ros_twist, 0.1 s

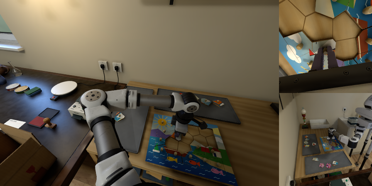R 610 -121 31, 1 0 -100, -99 15 -1, 11. Base. Camera 255 15 561, 77 14 -62, 18 -98 0

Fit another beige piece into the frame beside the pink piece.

twist: {linear: {x: -0.004, y: 0.000, z: 0.005}, angular: {x: -0.01, y: 0.02, z: -0.01}}
gripper: {position: 0.027}
cmd_vel: {linear: {x: 0.000, y: 0.000}, angular: {z: 0.00}}
